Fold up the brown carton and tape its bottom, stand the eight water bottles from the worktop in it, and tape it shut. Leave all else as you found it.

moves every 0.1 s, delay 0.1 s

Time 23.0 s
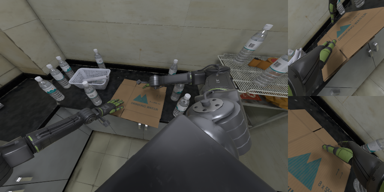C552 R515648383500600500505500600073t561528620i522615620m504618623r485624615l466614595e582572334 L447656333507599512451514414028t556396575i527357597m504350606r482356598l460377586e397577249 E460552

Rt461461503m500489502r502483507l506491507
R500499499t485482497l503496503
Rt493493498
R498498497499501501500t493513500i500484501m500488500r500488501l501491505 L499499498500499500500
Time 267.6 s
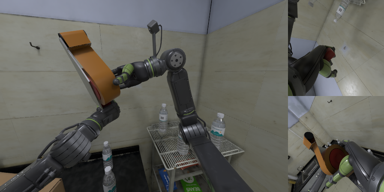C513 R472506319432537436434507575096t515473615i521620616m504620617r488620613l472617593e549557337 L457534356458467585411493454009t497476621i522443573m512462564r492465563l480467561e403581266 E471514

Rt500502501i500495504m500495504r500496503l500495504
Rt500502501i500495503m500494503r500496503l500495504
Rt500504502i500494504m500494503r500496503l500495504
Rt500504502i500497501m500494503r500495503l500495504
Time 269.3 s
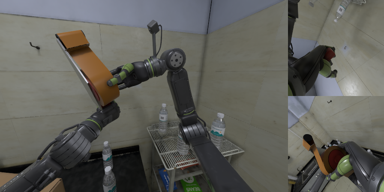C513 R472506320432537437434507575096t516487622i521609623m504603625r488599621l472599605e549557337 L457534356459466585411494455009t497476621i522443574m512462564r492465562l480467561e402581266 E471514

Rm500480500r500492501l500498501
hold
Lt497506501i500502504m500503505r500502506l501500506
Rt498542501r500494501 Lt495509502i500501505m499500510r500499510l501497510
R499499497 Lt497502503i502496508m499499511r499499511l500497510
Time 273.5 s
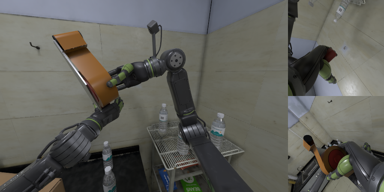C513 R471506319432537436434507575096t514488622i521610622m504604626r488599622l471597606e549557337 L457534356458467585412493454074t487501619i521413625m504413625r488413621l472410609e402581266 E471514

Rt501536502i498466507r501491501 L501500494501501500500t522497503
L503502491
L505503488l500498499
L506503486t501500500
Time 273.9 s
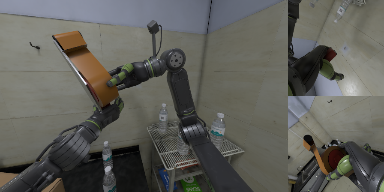C513 R471506319432537436434507575096t516486622i520611622m504603626r487598622l471597606e549557337 L458535354459467585411494455075t514498624i521409626m504408626r488408621l472408608e402582266 E471514

L507505483501500500500
Rt498538503i499464507m501478500r502493501l499503498 L509507479
L510508476
L510508475
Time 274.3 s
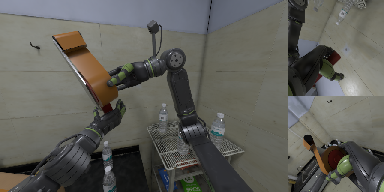C513 R471506319432537436434507575096t516485622i520610623m504604626r488598622l471597606e549557337 L462538347459466585411494455075t515498624i521409626m504408626r488408621l473410609e403586265 E471514

L510508475
L510507477
Rt497538502i499467506 L509506480
L506504484
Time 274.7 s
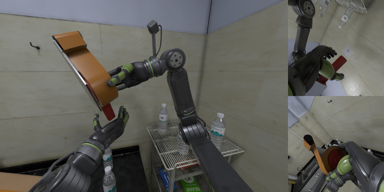C513 R471506319432537436434507575096t516485622i520609623m504604626r488598622l471597606e549557337 L466541337459466585411494455075t515498624i521409626m504408626r488408621l473410609e404590264 E471514

L504502490
L502501495
Rt498536502i499467506m501477500r502492501l499503499
L499499498
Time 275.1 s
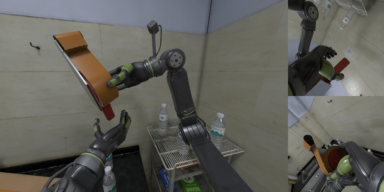C513 R471506319432537436434507575096t514487622i520609623m504604626r488599622l471597606e549557337 L468543334459466585411494455075t515498624i521409626m504408626r488408621l473410609e404591264 E471514

hold
R500498500501501500500
R500499507503502499500
R500500518505504498500
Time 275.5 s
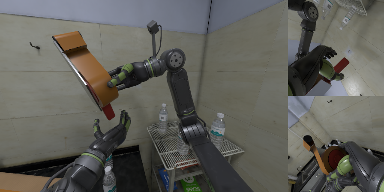C513 R471506320432538437434507575096t514485622i520609623m504604626r488599622l471600605e549557337 L468543334459466585411494455075t515498624i521409626m504408626r488408621l473410609e404591264 E471514

R501500531507507496500i499468506r502493501l502499501
R503501541509510495500
R506503546511511494500
R508504547511511493500
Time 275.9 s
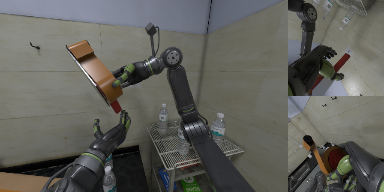C513 R472508336428549450444502583096t513487622i521608623m504604626r488599622l473598606e552553336 L468543334459466585411494455075t515498624i521409626m504408626r488408621l473410609e404591264 E471514

R511504546510511492500t500537502i499467506r501492501l498502499
R515505544509511492500
R519506543509510491500
R522506542509510491500 L499498498
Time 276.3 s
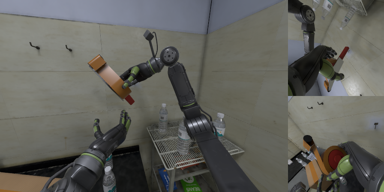C513 R478512358429563469457496590096t514486622i521609623m504604626r488599622l472597606e555550335 L468543334459466585411494455075t515498624i521409626m504408626r488408621l473410609e404591264 E471514

R525507540508510491500 L497498498500500499500
R528507538507509490500 L490499499499499496500
R531507536506509490500 L479499500497497492500
R533507534506509490500 L468498501496495488500
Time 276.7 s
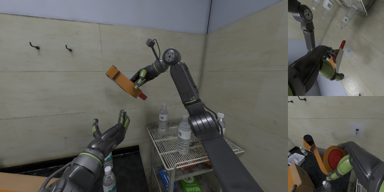C513 R490516377436576486469492595096t515487622i521609623m504604626r488598623l472597606e558547334 L465543334457469585411497454075t515498624i521409626m504408626r488408621l473410609e403592263 E471514

R536507532505509490500 L459498502495493484500
R539507529504508490500 L452500502495492482500
R539507526504508489500e511492495 L450502500495491482500
R541508524503508489500e513492494 L450504498495491481500
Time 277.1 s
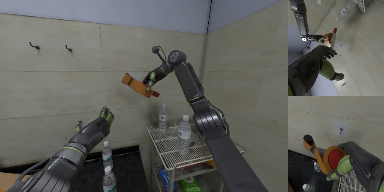C513 R507521391447585498480490597096t515486622i521609623m504604626r488599623l472598606e563544332 L446544335443487581418514444075t515498624i521409626m504408626r488408621l473410609e399595257 E471514

R543508522502508490500e509494496 L450506496495492481500
R545508519502507490500e508495497 L449508494495492481500
R546509517501507489500e508495496 L448509491496491481500
R547508514500507489500i499467506r502494501l501501500 L449510488497491481500
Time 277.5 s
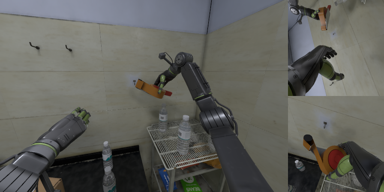C513 R527526402462592505489490599096t516487622i521609623m504604626r488598623l471598606e568542330 L424548334433511573432531433075t515498624i521409626m504408626r488408621l473410609e394599250 E471514

R547508511500507490500 L450512486497491481500
R547509508499506490500 L451513484497491481500
R549509506499506490500 L451514481497491481500
R549509504498506490500 L452515478498491482500
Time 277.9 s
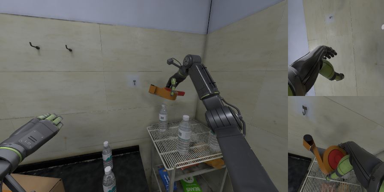C513 R548531407477597506497493600096t515486622i521609623m504604626r488599623l472598605e572540329 L402555328430534563453544424075t515498624i521409626m504408626r488408621l473410609e390603240 E471514

R549509501497506490500 L453515476499490482500
R546510500497505491500 L455516474499490482500
R543512501498505492500 L456516471499490482500
R536516504498504493500 L458516469500490482500
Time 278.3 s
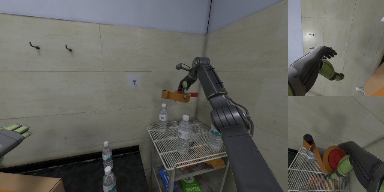C513 R570537409490599503505498600096t516487622i521609623m505604626r488599623l472598605e576539327 L382563317435554552477552418075t515498624i521409626m504408626r488408621l473410609e387607229 E471514

R526521509498503495500 L460516467500490483500
R516526515499502497500 L461516464501490483500
R508529518 L462515462501490483500
R505531519 L463515459502489483500
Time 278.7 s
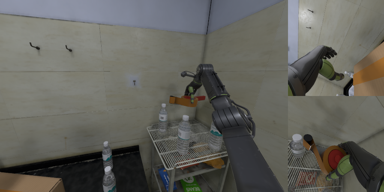C513 R581548415496600500509500600096t516486622i521609623m505604626r488599623l472598605e574541328 L365571303444570544504556417075t515498624i521409626m504408626r488408621l473410609e386611216 E471514

R503532516 L467514458502489484500
R503533512 L469513455503489484500e505509479
R503534509 L471511452503489485500e507510481
R502534506 L474509452504489486500
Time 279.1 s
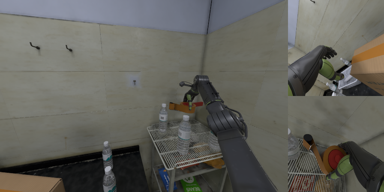C513 R583563422496600500509500600096t516487622i521609623m505604626r488599623l472598605e574548330 L352577284456581539531555422075t515498624i521409626m504408626r488408621l473410609e388615206 E471514

R501533504 L477508453504490486500
R500528503 L481507458504491488500
R499519502 L486504468503493492500
R499510500e503504499 L491503480501495495500
